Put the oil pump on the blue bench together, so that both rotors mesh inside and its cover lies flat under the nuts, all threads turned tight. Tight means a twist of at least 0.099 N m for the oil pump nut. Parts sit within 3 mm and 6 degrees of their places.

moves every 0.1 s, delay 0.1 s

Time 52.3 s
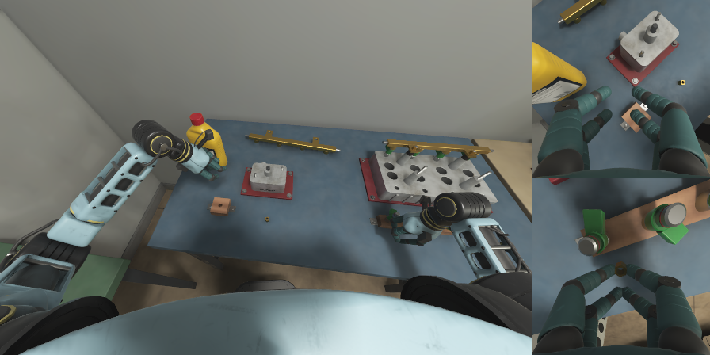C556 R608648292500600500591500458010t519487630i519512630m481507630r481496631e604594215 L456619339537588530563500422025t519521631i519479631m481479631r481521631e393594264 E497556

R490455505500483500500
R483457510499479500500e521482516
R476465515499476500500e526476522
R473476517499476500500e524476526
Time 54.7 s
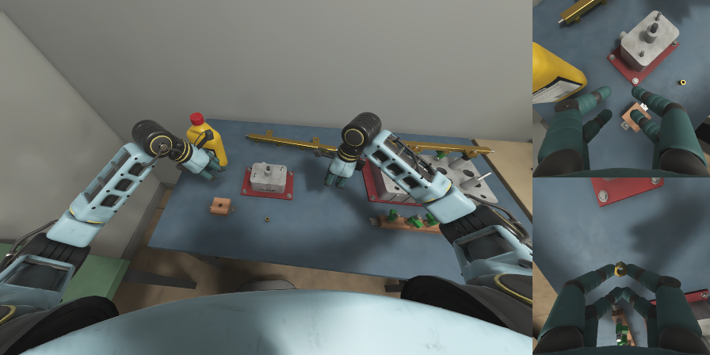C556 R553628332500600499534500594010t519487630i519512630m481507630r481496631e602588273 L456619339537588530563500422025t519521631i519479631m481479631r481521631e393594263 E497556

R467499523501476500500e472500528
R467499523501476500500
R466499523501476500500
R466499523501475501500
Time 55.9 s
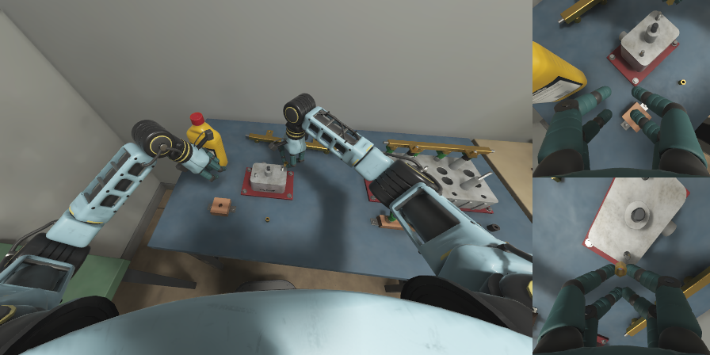C556 R520632356500600500452501588010t519487630i519512630m481507630r481496631e570583297 L456619339537588530563500422025t519521631i519479631m481479631r481521631e393594263 E497556

R497511501501496501500
hold
hold
hold
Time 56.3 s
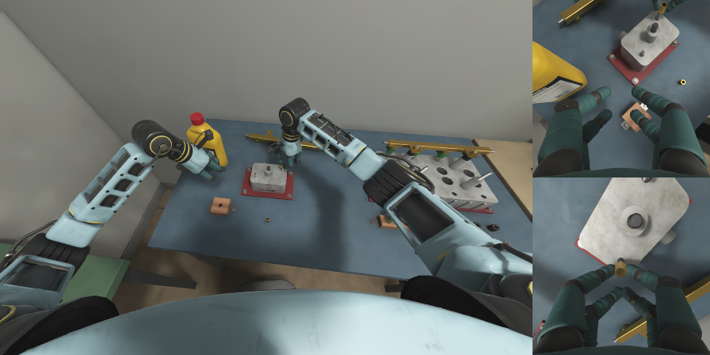C556 R518635357500600500447500585009t519486630i519512630m481507630r481496631e567584298 L456619339537588530563500422025t519521631i519479631m481479631r481521631e393594263 E497556

hold
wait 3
R502500498
hold
hold
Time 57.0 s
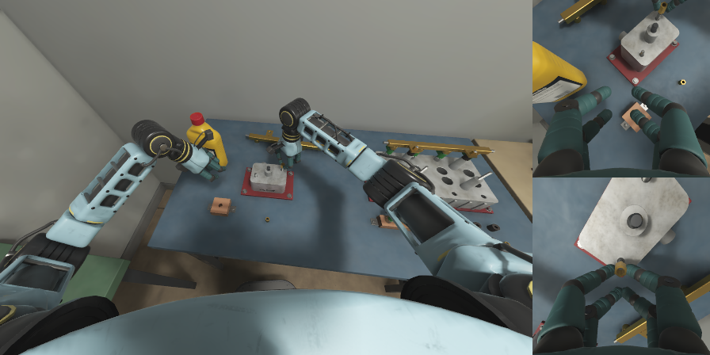C556 R518635357500600500448499585009t519486630i519512630m481507630r481496631e567584298 L456619339537588530563500422025t519521631i519479631m481479631r481521631e393594263 E497556

hold
R500500499500499500500
R500501499
R500503499
R500505499
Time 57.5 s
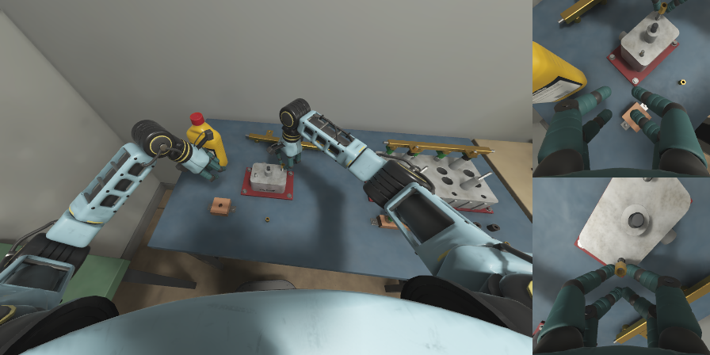C556 R518636357500600500447500585009t519486630i519512630m481507630r481496631e567584298 L456619339537588530563500422025t519521631i519479631m481479631r481521631e393594263 E497556

R500507499
R500507499
R501506499500502500500
R501505498500505500500
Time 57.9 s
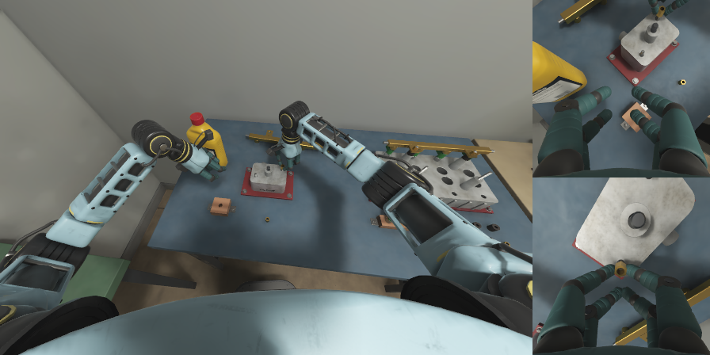C556 R518638358500600500447500585009t519486630i519512630m481507630r481496631e566584297 L456619339537588530563500422025t519521631i519479631m481479631r481521631e393594263 E497556

R502503497500511500500
R502501496500517500500
R502500495500521500500t500508498i500483492
R502500495500522500500
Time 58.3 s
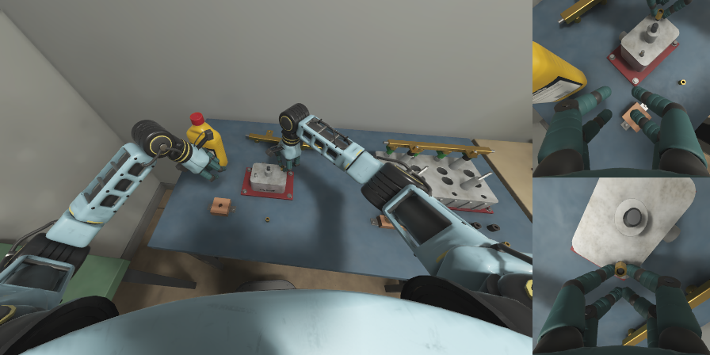C556 R518639357500600500456500590009t518487630i519512630m481507630r481496631e566585297 L456619339537588530563500422025t519521631i519479631m481479631r481521631e393594263 E497556

R502500495500521500500
R501500495501519500500
R501500496501513500500
hold
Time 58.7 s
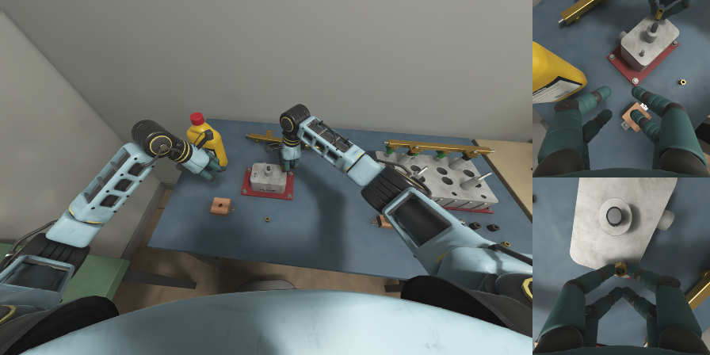C556 R519639356500600500480500598009t518486631i519512630m481507630r481496631e567587296 L456619339537588530563500422025t519521631i519479631m481479631r481521631e393594263 E497556

hold
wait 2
Rt500504498i500491496m500492496r500508496
Rt500499500i500499500m500499500r500499500
Rt500498500i500502500m500502500r500498500
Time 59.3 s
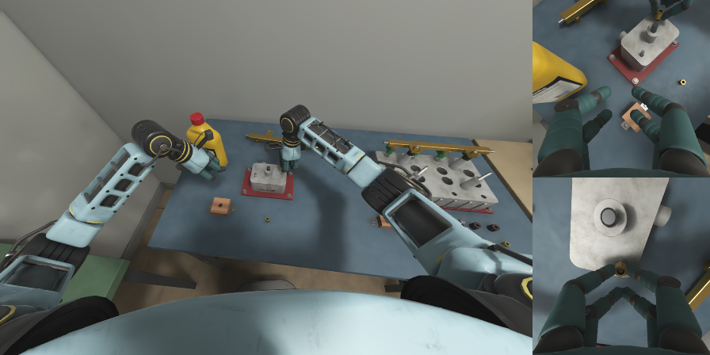C556 R519640356500600501486499599010t518486631i519513630m481507631r481496631e567588295 L456619339537588530563500422025t519521631i519479631m481479631r481521631e393594263 E497556

Rt500496500i500504500m500504500r500496500
Rt500494500i500506500m500509500r500489500
Rt500496500i500506500m500509500r500489500
Rt500499500i500502500r500491500
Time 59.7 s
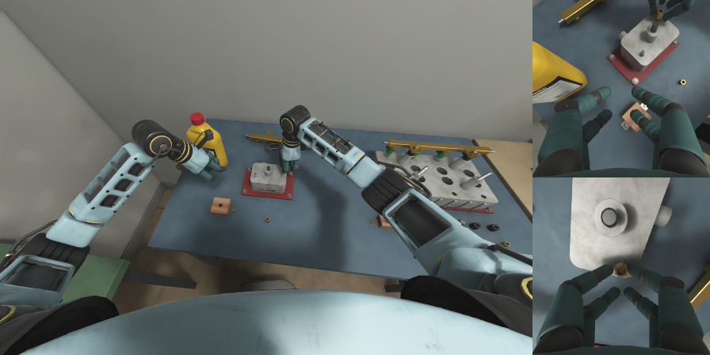C556 R519640356500600501486499599020t518481631i519518631m481513631r481488631e567588295 L456619339537588530563500422025t519521631i519479631m481479631r481521631e393594263 E497556

hold
hold
hold
R495500498499500500500
R490500496
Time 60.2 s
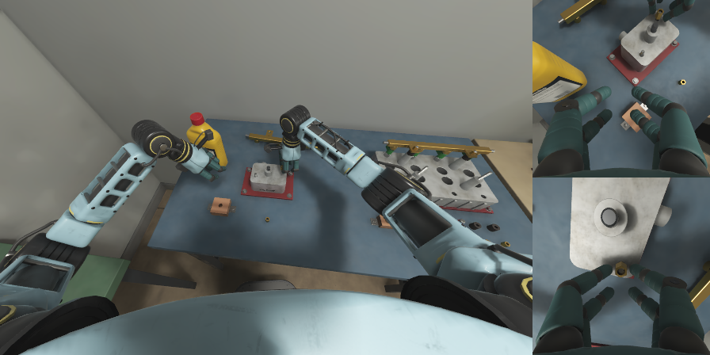C556 R519640356500600501486499599021t518481631i519519631m481518631r481482631e567588295 L456619339537588530563500422025t519521631i519479631m481479631r481521631e393594263 E497556

R491500492
R497500489
R506500493
R513499499
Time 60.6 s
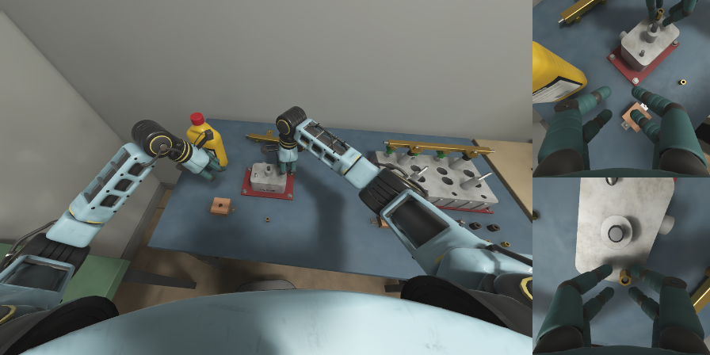C556 R516640354500600500486500599021t518481631i519519631m481518631r481482631e566588295 L456619339537588530563500422025t519521631i519479631m481479631r481521631e394594263 E497556

R518500500
R520500500
R514500507i500497500
R505500516 L502499498
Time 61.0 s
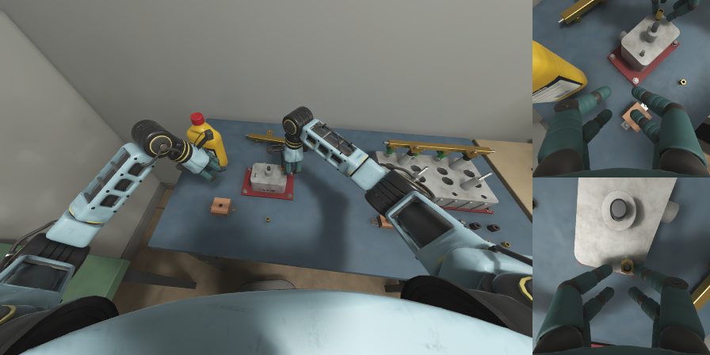C556 R521640354500600500486500599024t518481631i519521631m481518631r481482631e570589294 L456619339537588530563500422025t519521631i519479631m481479631r481521631e394594263 E497556

R495499513
R487499504
R482499499
R482499498e486495505
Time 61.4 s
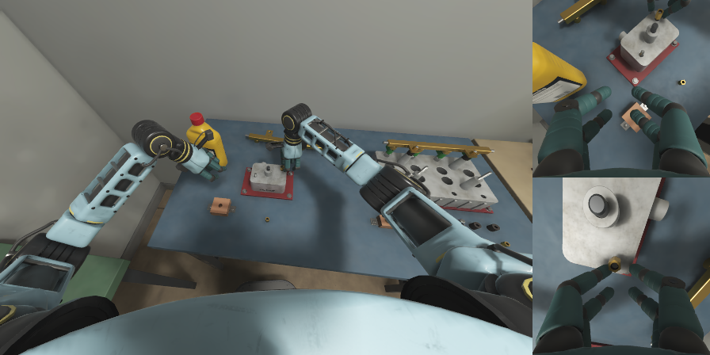C556 R520640358500600499486501599022t518480631i519518631m481518631r481482631e566587296 L456619339537588530563500422025t519521631i519479631m481479631r481521631e393594263 E497556

R488499490t501503500e496500501
R496499482e509505496
R507500484
R514500493
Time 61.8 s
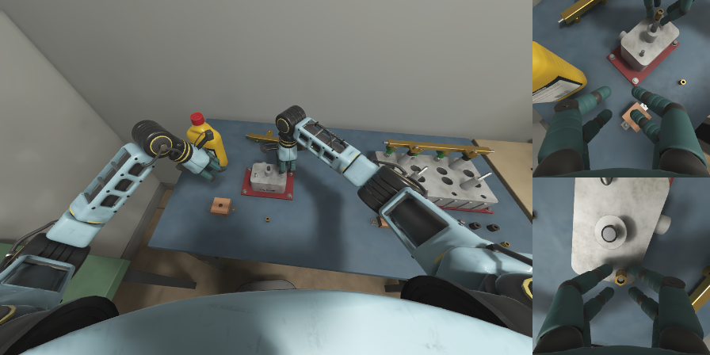C556 R516640354500600500486500599020t519482631i519518631m481518631r481482631e565587296 L456619339537588530563500422025t519521631i519479631m481479631r481521631e394594263 E497556

R519500498
R520500500t500499500
R514500507i500497499
R505500516
